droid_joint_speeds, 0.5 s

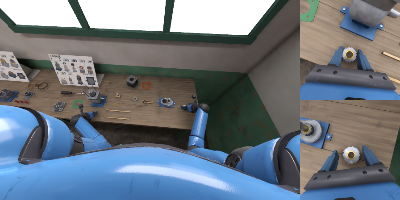R joints 20 2 89 24 -68 131, 535 -289 35, 50 23 -84, 42 -91 0, 74. L joints 57 1 86 27 -64 129, 400 546 20, 56 12 -82, 22 -98 0, 44. Torso joints 801. Base. Head 5 60. Camera 97 6 860, 50 4 -87, 9 -100 0

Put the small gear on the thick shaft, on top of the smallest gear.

[0.00, 0.00, -0.01, 0.00, 0.00, 0.00, 0.22, -0.11, -0.10, 0.30, -0.02, -0.20, 0.04, 0.64, 0.000, 0.000, 0.000, 0.000, 0.00, 0.00]
